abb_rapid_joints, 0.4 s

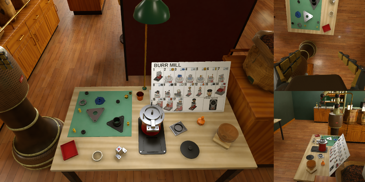R joints 47 3 19 100 0 58 -47, 380 -371 534, 0 0 -100, 0 -100 0, 132. Torso joints 411. Base. Camera 891 -1003 1084, 8 66 -75, 99 -13 -1
MoveAbsJ [47.0,2.9,19.4,99.7,0.1,58.0,-47.0], vmax, fine, tool0;
g_MoveTo 131.9;
Set_torso [411.3];
Set_base [0.0,0.0,0.0];

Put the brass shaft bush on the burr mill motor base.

MoveAbsJ [47.0,2.8,19.4,99.7,0.1,58.0,-47.1], vmax, fine, tool0;
g_MoveTo 132.0;
Set_base [-16.8,-40.4,3.7];
